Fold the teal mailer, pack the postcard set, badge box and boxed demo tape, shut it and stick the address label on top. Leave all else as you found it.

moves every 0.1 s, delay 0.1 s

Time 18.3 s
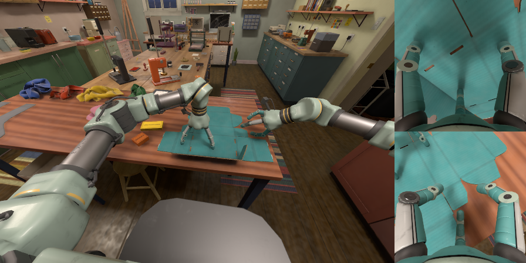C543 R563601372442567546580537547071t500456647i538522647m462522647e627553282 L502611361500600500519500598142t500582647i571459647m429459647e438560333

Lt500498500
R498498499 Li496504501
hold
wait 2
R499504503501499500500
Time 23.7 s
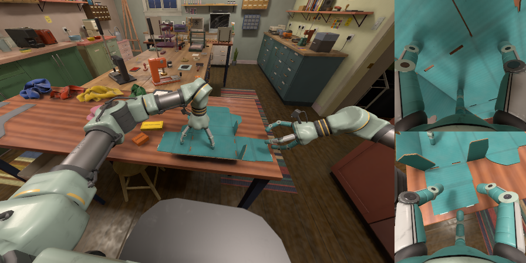C543 R579600349429564530563538568072t500456647i538522647m461522647e638555263 L502611361500600500519500598142t500582647i571459646m429459646e437560333

Rt500496500i504502500m497502500
R498503500
R497508501500499499500i503502500
R495508501 Li495503502
R492503502
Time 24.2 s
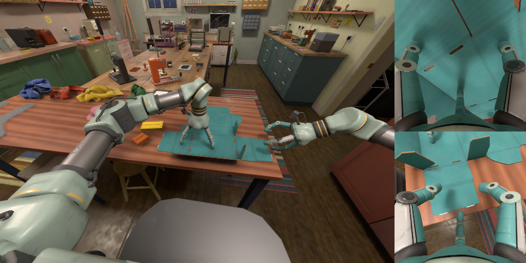C543 R578602349429565529563538568079t500452647i541523647m459524647e638555264 L502611361500600500519500598142t500582647i571459647m429459647e438560333

R490500501
R490499501
R493499500 Lt500497501
R495498500m501499500
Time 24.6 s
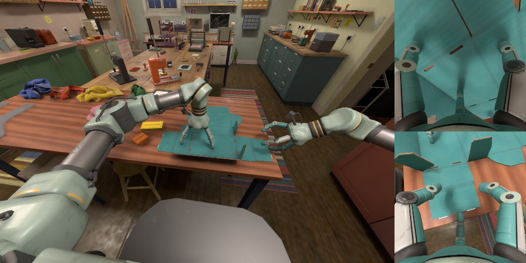C543 R576603350430565529563537568081t500452647i541524647m457525647e637556265 L502611361500600500519500598142t500582647i571459647m429459647e437560333

R495497500m502498500e498497505
R496495500m502497500 Lm502500500
R496492500m503496500
R496490500500500501500m505495500
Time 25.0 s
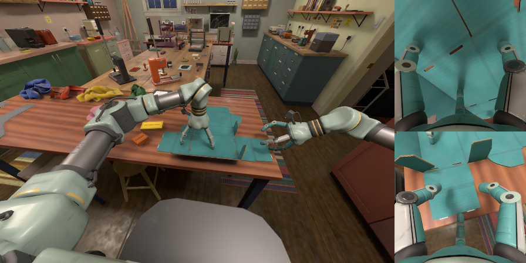C543 R575602350430565529563537568083t500452647i541524647m455527647e637554266 L502611361500600500519500598142t500582647i571459646m429459647e437560333

R495488500 Li495504503
R494486500m506494500
R491483500m507494500
R487481500m508493500
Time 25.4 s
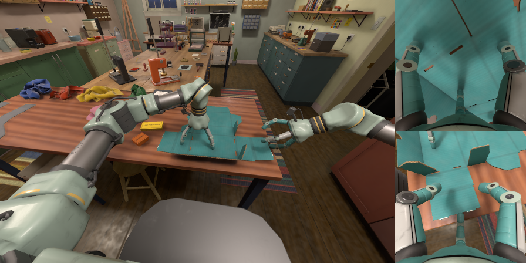C543 R575598350430565529563537568083t500452647i541524647m455527647e637553266 L502611361500600500519500598142t500582647i571459647m429459646e437560333

R481479501
R476479502m509492500 Lm502500501
R472481503m510491500 Lt500496502
R471483503
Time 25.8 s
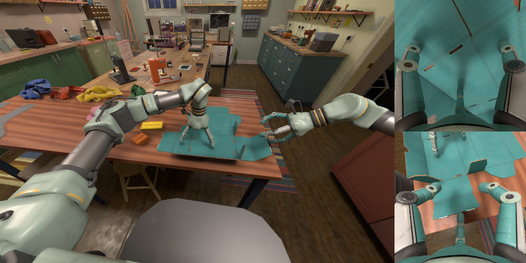C543 R570590350431566529563537568080t500452647i541524647m458524646e636550267 L502611361500600500519500598142t500582647i571459647m429459646e437560334

R480482502m504495500
R496481500m498501500 Li495504502m502500501
R519494496m495504500 Lt500497501
R534512495m495505501
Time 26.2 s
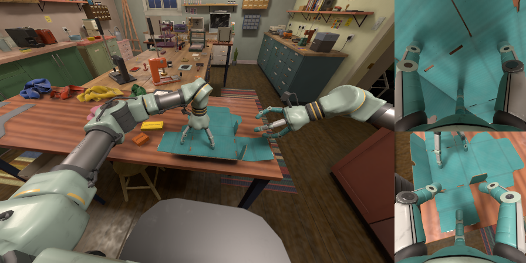C543 R565585351430565529563538568075t500452647i541524647m463519646e635547270 L502611361500600501520499598142t500581647i571459647m429459646e438560333

R536536495m496504500e506516489
R528549496m498502500e503519493 Lt500498501
R516539497 Li495504502
R506518499
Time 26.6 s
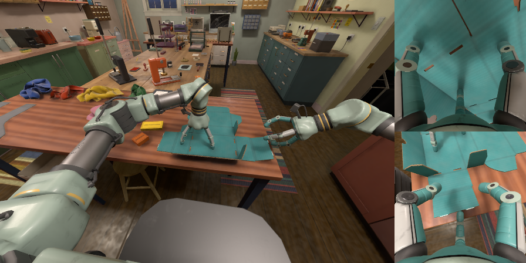C543 R577597349429565529562538568079t500452647i541524647m459524646e637551265 L502611361500600500519500598142t500582647i571459647m429459647e437560333

Lt500498500
hold
Lt500499500
R498500499
R492504500
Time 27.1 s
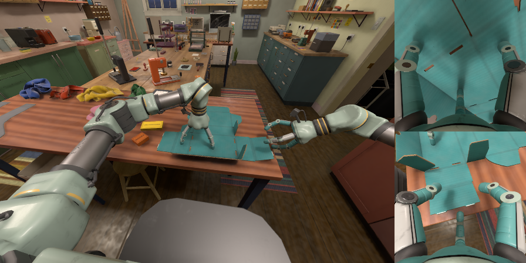C543 R578600349429565529563538568079t500452647i541524647m459524646e637553264 L502611361500600500519500598142t500582646i571459647m429459647e438560333

R484507501
R475503503 Lt500498501
R469493503 Lm501500501
R469476503500500501500
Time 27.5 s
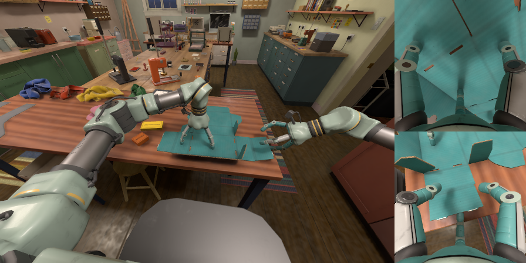C543 R573602350429565529563538568079t500452647i541524647m459524646e637554266 L502611361500600500519500598142t500582646i571459646m429459647e438560333

R470461503 Li494503502
R467453504
R461453504 Lt500497501
R453460505
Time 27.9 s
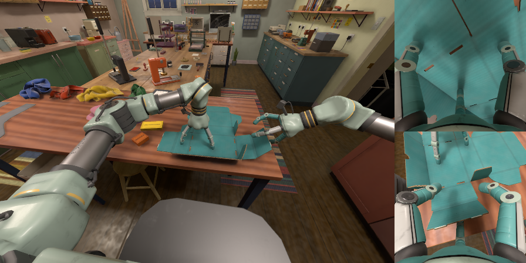C543 R561588351429564529562538568081t500452647i541524647m457525646e633547272 L502611361500600500520500598142t500582647i571459646m429459647e437560333

R448469505e480478528
R443481506500500500500m503498500
R442491506 Lm501500500
R447501506
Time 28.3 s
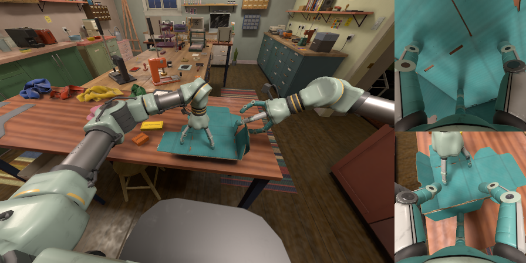C543 R545579353429564529562538568081t500452647i541524647m457525646e628541280 L502611361500600500520500598142t500582647i571459646m429459647e437560333

R457506505
R474504503m502498501 Li495504503
R491496501500502499500 Lm502500500
R513481500496510493500
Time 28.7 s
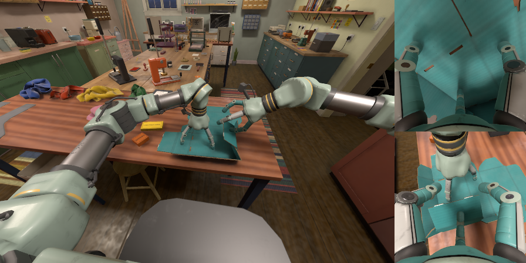C543 R528580355429565528562538568079t500452647i541524647m459524646e620540289 L502611361500600500520500598142t500582647i571459646m429459647e438560333

R528469499491521487500 Lt500497502
R526471497484531486500m499500500
R514483494478536488500e477447499
R500496492474540491500e467454508
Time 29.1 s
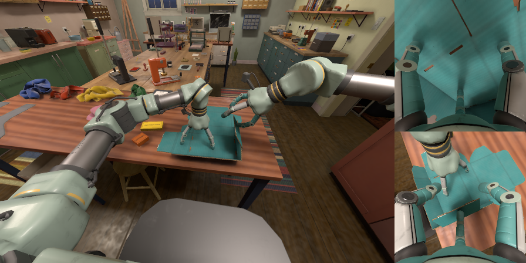C543 R536572355444575535580536549078t500452647i541524647m460523647e619526286 L502611361500600501520499598142t500582647i571459647m429459646e438560333

R493502492473541493500m499500499e461462514 Lm502500501
R490506491472542495500e459471517 Lt500497500
R490507491472542496500m499501500
R489508491474543496500m499501500 Lt500498500
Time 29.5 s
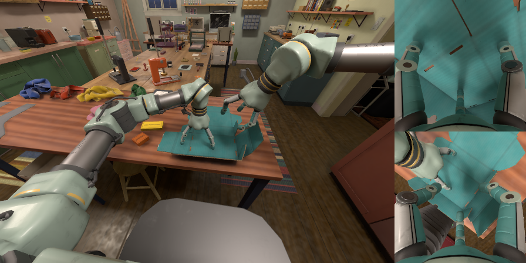C543 R536572352469591529593535491079t500452647i541524647m459523647e606511289 L502611361500600501520499598142t500582647i571459647m429459646e438560333

R489509491475544495500 Lm502500502
R488513492478547496500 Li495504502
R488517493481549496500
R487522494486552495500
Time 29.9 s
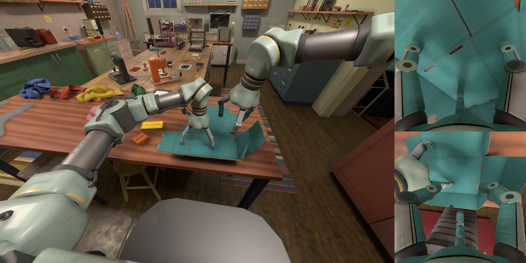C543 R533576349485598510572518433080t500452647i541524647m458524647e592506296 L502611361500600500520500598142t500582646i571459647m429459647e438560333

R487527495490552494500 L500505497t500498501
R487536496494550493500e468507517 L500497497m503500500
R488545497496544493500 L499486501
R492555498498529495500 L495473518500499500500t500497501
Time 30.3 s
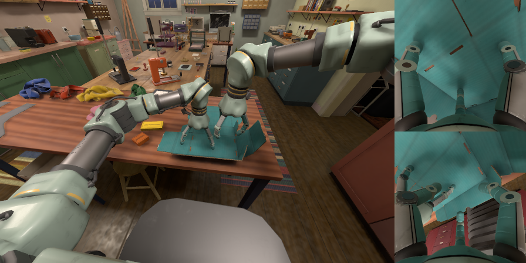C543 R528586347496600501517502401080t500452647i541524647m458524647e581507301 L502611361500600500520500598142t500582647i570460647m429459647e438560333

R497558498499514498500 L491464535500498500500t500500501i501499499m499500499
R500549498 L492472531t500502499i504497498m498500499
R501535498 L496485515501499500500t500502499m498500499
R500523498 Li503498499
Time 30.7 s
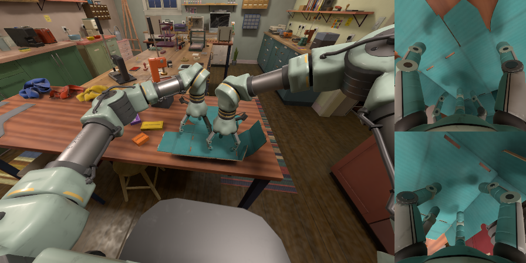C543 R526607346500600499491499400080t500452647i541524647m458524647e576516307 L500601370500600499518501598142t500581648i568461648m431459647e441551333

R500518498 Lm499500500
R500515498
hold
R501515499
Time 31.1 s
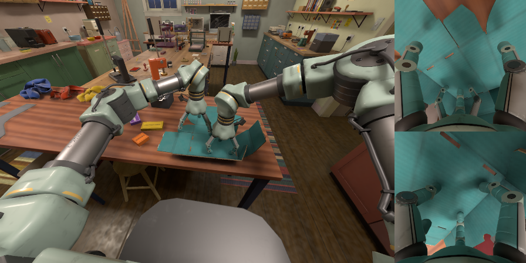C543 R526611347500600500491500400080t500451646i542523645m459524645e576519310 L500600371500600500518500598142t500582647i571459646m429459646e440551334

Ri499501502m499500502
Rm499500502
Rt500500501
hold
Ri498500503m499499503 L501500501
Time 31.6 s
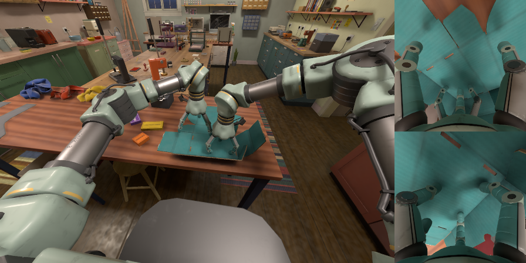C543 R526611347500600500491500400080t500453646i542524646m459525646e576519310 L500600372500600500518500598142t500582647i571459646m429459646e441551334

L501500502
hold
Rm498499502
Rt500499500
